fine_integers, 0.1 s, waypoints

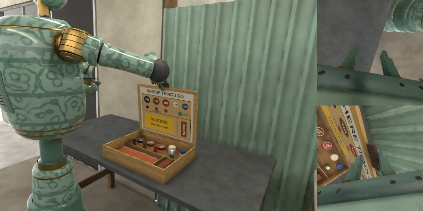R 597 -192 420, 67 5 -74, 74 6 67, 38. L 305 176 295, 0 0 -100, -100 -10 0, 50. Base. Camera -371 -969 599, 74 63 -23, 65 -76 4
59684,-19179,42025,17204,18707,7204,3811,30488,17597,29526,-23257,21118,-48,4997,0,0,0

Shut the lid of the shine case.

58136,-19270,41876,17285,18727,7054,3311,30586,17556,29509,-23177,21031,18,4997,17,-26,-1
